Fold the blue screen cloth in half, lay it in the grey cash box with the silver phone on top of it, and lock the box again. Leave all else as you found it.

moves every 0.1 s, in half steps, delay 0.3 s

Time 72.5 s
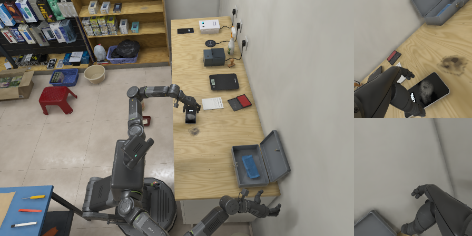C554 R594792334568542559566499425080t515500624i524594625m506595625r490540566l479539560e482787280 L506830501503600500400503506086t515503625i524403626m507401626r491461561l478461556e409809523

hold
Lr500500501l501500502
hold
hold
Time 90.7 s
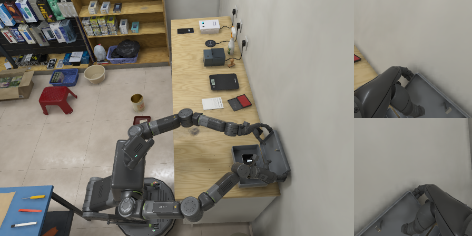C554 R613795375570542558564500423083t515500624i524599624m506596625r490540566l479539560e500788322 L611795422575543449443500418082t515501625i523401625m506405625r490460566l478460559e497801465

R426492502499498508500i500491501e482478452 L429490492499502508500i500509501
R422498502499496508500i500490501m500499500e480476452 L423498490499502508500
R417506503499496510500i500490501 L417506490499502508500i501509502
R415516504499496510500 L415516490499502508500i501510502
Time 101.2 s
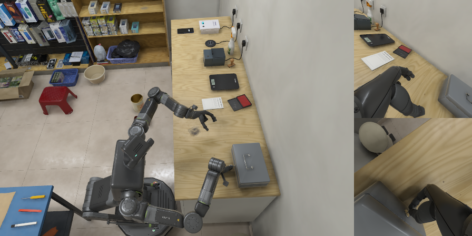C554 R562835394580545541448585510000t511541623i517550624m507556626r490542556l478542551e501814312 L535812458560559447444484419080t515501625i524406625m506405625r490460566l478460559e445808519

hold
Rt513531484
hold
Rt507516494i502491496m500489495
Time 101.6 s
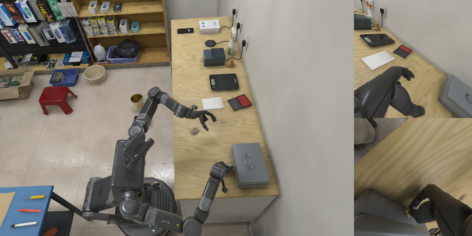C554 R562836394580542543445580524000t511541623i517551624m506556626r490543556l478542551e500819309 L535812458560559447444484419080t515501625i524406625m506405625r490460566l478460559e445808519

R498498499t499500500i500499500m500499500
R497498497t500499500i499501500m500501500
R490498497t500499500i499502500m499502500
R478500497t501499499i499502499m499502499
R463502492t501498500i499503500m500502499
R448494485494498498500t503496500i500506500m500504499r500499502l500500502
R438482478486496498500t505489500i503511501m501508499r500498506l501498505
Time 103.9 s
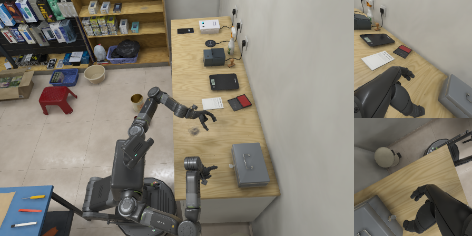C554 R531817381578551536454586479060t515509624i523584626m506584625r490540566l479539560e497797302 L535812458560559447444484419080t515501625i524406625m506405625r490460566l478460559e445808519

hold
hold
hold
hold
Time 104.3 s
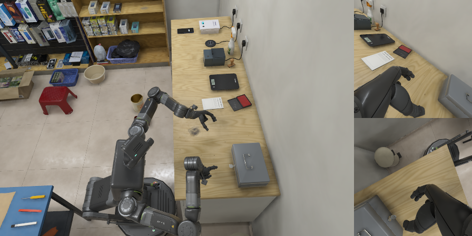C554 R531817381578551536454586479060t515509624i523584626m506584625r490540566l479539560e497797302 L535812458560559447444484419080t515501625i524406625m506405625r490460566l478460559e445808519

done
